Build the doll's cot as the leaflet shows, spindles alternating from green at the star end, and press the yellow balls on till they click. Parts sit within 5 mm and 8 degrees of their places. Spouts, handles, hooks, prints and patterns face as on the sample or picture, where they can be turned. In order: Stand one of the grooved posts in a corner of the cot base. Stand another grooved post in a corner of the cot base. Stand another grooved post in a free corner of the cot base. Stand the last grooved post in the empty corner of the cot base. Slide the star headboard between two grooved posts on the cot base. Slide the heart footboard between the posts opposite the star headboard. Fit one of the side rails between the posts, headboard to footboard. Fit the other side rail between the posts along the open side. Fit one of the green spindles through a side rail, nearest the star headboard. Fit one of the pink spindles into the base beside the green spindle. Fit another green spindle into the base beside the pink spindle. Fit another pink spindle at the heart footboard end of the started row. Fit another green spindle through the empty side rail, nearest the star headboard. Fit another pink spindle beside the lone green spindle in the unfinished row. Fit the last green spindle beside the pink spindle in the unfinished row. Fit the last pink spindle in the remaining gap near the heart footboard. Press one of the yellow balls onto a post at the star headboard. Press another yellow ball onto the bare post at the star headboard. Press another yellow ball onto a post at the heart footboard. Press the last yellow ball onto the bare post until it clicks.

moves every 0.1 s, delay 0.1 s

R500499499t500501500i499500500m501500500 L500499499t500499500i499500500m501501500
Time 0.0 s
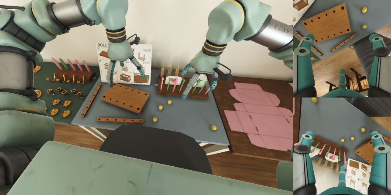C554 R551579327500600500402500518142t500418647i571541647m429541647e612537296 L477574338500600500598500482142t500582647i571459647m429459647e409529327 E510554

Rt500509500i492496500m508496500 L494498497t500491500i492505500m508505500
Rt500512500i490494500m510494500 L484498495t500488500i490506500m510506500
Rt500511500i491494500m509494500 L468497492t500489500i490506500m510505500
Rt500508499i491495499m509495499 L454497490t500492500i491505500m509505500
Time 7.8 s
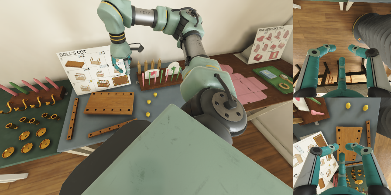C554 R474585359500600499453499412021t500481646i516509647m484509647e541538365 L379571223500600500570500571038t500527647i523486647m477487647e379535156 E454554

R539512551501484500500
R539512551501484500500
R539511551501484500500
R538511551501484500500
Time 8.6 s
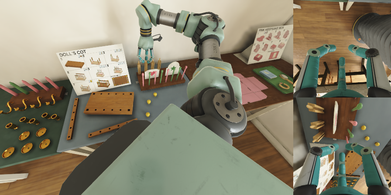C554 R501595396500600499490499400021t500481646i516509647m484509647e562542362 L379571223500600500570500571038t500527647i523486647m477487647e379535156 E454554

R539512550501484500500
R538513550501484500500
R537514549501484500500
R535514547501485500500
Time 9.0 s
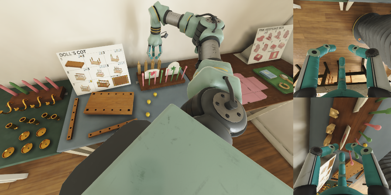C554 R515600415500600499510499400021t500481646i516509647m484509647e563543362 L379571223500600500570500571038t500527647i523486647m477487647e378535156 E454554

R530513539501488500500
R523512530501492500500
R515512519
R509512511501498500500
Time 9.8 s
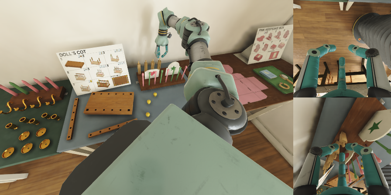C554 R527608431500600499525500403021t500481646i516509647m484509647e552547364 L379571223500600500570500571038t500527647i523486647m477487647e379535156 E454554

hold
hold
hold
R499498498
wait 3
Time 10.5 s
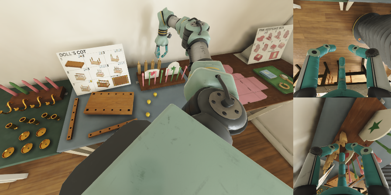C554 R527608431500600500524500403021t500481646i516509647m484509647e552547364 L379571223500600500570500571038t500527647i523486647m477487647e379535156 E454554

R502504497
R503510496
R503515496
R502514497
R501512498
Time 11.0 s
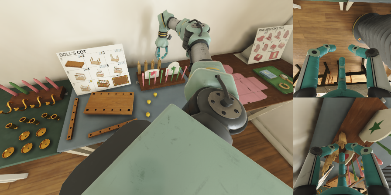C554 R528611430500600500524500403021t500481646i516509647m484509647e554548364 L379571223500600500570500571038t500527647i523486647m477487647e379535156 E454554

R501509499
R500505499
hold
hold
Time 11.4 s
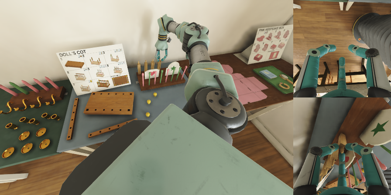C554 R528616430500600500524500403021t500481646i516509647m484509647e553550364 L379571223500600500570500571038t500527647i523486647m477487647e379535156 E454554

Rt500504500i496498500m504498500
hold
Rt500505500i495498500m505498500
Rt500504500i495497500m505497500
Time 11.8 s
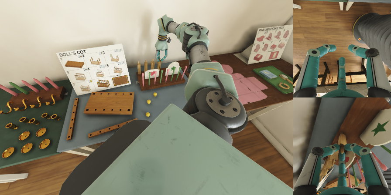C554 R528616430500600500524500403015t500485646i513508647m487508647e553551364 L379571223500600500570500571038t500527647i523486647m477487647e379535156 E454554

Rt500504500
Rt500503499i495497498m505497498
Rt500510495i486492492m514492492
Rt500503498i495497497m505497497
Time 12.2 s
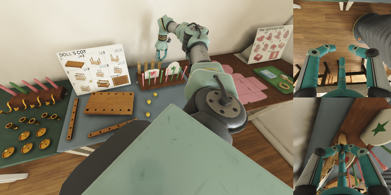C554 R528616430500600500524500403006t500489646i509505646m491505646e553551364 L379571223500600500570500571038t500527647i523486647m477487647e379535156 E454554

Rt500510495i487492492m513493492
Rt500517490i479488484m521488484
R500496498t500520488i475486481m525486481
R500489498
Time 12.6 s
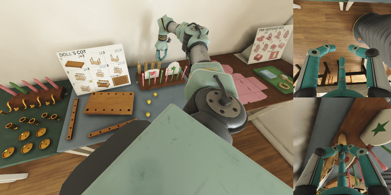C554 R528616430500600500524500403002t500490645i508504645m492504645e553551364 L379571223500600500570500571038t500527647i523486647m477487647e379535156 E454554

R500478498
R500466498
R499455498501501500500i476486482m523486482
R497445496
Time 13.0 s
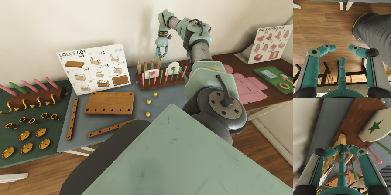C554 R528608430500600500524500403002t500490645i507504645m493504645e554548364 L379571223500600500570500571038t500527647i523486647m477487647e379535156 E454554

R493438494500502500500
R486436490500503500500t500518489i477487482m523487483
R479439486
R469447480500503499500
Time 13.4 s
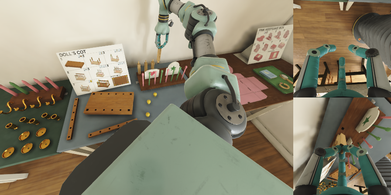C554 R524587428499600500521501402002t500490645i507504646m493504645e553537363 L379571223500600500570500571038t500527647i523486647m477487647e378535156 E454554

R460458475499503499500t500517490i478487484m522487484
R451473470499503500500
R446488468500503500500
R444501467500503500500
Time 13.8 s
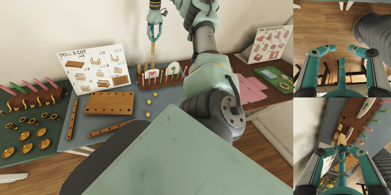C554 R509573420500600500518500402002t500490645i508504646m493504646e549529362 L379571223500600500570500571038t500527647i523486647m477487647e379535156 E454554

R445510467500503500500i479488485m521488485
R445514467499503501500t500516491m520488486
R445516467499503501500i480488485
R445516467500503501500m520489486
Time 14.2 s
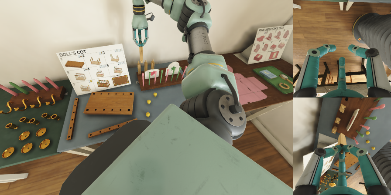C554 R489577408500600500514500401002t500490645i507504646m492504646e544530363 L379571223500600500570500571038t500527647i523486647m477487647e379535156 E454554

R446516467500503500500
R446515467500503500500t500515491i481489486m519489486
R445515467500503500500t500515492i481489487m518489487
R445515467500503501500i482489487
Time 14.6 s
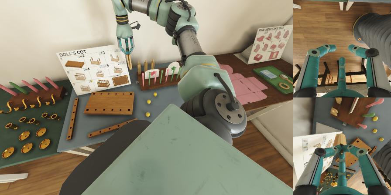C554 R469583397501600500510500401002t500490645i508504646m493504646e533533365 L379571223500600500570500571038t500527647i523486647m477487647e379535156 E454554

R446516467500503501500
R446515468500503501500
R446515468500503500500t500513492i483490488m517490488
R446515468500503500500t500513493i484491489m516491489
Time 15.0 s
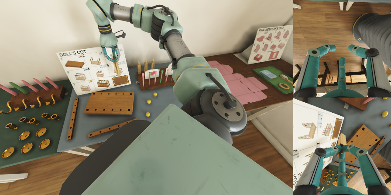C554 R449589385500600500507500400002t500490646i508504646m492504646e518537364 L379571223500600500570500571038t500527647i523486647m477487647e379535156 E454554

R446516468t500512493i485491490m515491490
R446516468500503501500
R446516468500503501500
R447516468500503501500
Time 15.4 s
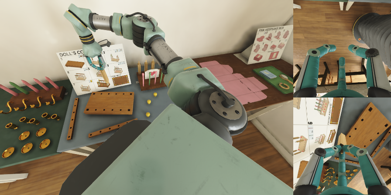C554 R429595374501600500503500400002t500490646i508504646m492504646e500541358 L379571223500600500570500571038t500527647i523486647m477487647e379535156 E454554

R448516469500502501500
R454515472500502501500
R462513477t500513492i484491489m516491489
R477514485501501500500
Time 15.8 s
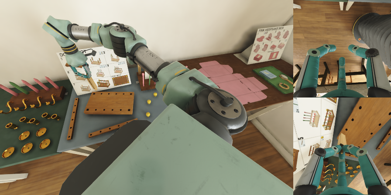C554 R410601363500600499500499400002t500490646i508504646m492504646e481544348 L379571223500600500570500571038t500527647i523486647m477487647e379535156 E454554

R489514492
R498509498t500515492i482489487m518489487
R502504500t500517490i480488485m520488485
Ri479487484m521488484
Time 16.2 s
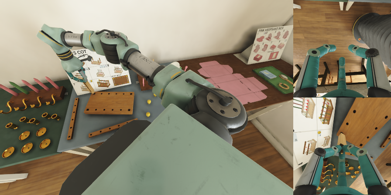C554 R405606361500600500499500400002t500490645i508504646m492504646e473548342 L379571223500600500570500571038t500527647i523486647m477487647e379535157 E454554

Ri479488485m521488485
R502498499i480488485m520488485
hold
hold
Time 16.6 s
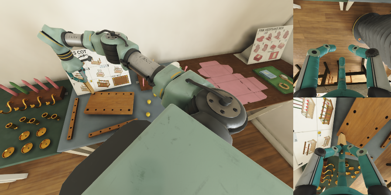C554 R405606361500600500500500400002t500490645i508504646m493504646e473548342 L379571223500600500570500571038t500527647i523486647m477487647e379535157 E454554

R503498500
R504498500
hold
hold
R503499500
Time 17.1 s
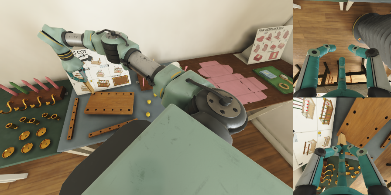C554 R405606361500600500500500400002t500490645i508504646m493504646e474548342 L379571223500600500570500571038t500527647i523486647m477487647e379535156 E454554

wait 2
R502499500500499500500
R502498500500497500500
R501498500499495500500
R501498500499495500500
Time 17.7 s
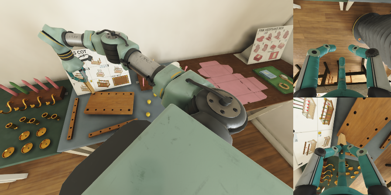C554 R405606361500600500502500400002t500490645i508504646m493504646e474548342 L379571223500600500570500571038t500527647i523486647m477487647e379535156 E454554

R501500500499495500500
R502502500
R502504499
R503505499
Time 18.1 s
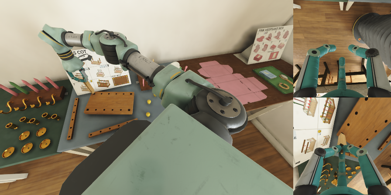C554 R405607361501600499507499400002t500490645i508504646m493504646e473548341 L379571223500600500570500571038t500527647i523486647m477487647e379535157 E454554

R502505499
R502505500
R502505499
R503505499
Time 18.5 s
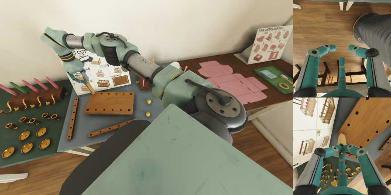C554 R405609361501600499507499400002t500490645i508504646m493504646e473549341 L379571223500600500570500571038t500527647i523486647m477487647e379535156 E454554

R503505499
R503508500
R502509500i479487484m521488485
R502510500
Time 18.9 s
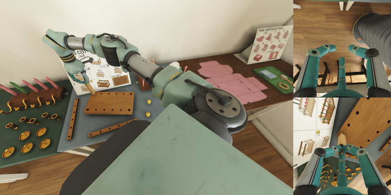C554 R405610362500600499507499400002t500490645i508504645m493504645e473550342 L379571223500600500570500571038t500527647i523486647m477487647e379535157 E454554

R502511499t500518489i478486483m522488484
R503512499
R503513500t500519489m522487483
R503512500i477486482
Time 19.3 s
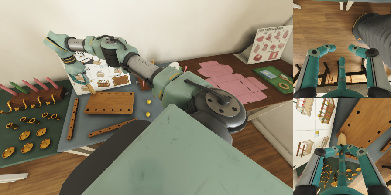C554 R404612362500600499507499400001t500490645i507504645m493504645e472551342 L379571223500600500570500571038t500527647i523486647m477487647e379535157 E454554

R503512500t500519488m523486482
R503512499
R503513499
R503515499t500520488i475486480m525486480
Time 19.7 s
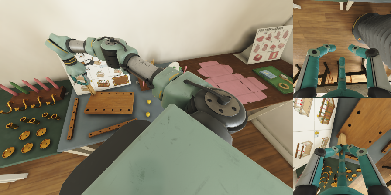C554 R404614362500600500507500400001t500490645i507504645m493504645e472552342 L379571223500600500570500571038t500527647i523486647m477487647e379535157 E454554

R503517500i474486480
R502500500
hold
hold
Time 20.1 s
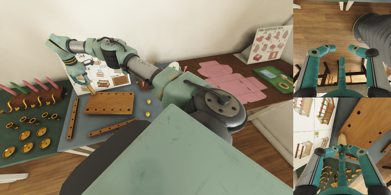C554 R404614362500600500507500400001t500490645i507504645m493504645e471553342 L379571223500600500570500571038t500527647i523486647m477487647e378535158 E454554

hold
hold
hold
R505500499
